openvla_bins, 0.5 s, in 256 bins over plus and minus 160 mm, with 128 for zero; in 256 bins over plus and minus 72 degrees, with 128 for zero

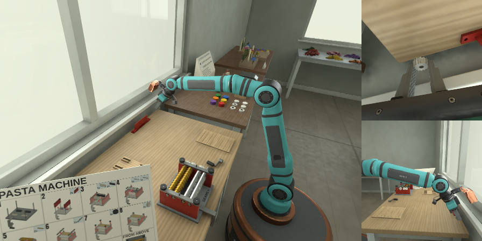R -155 -97 1433, -51 61 60, -46 40 -79, 23. Base. Camera 740, 6 -85 -53

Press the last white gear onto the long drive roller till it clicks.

174 157 59 80 159 136 0 128 128 128
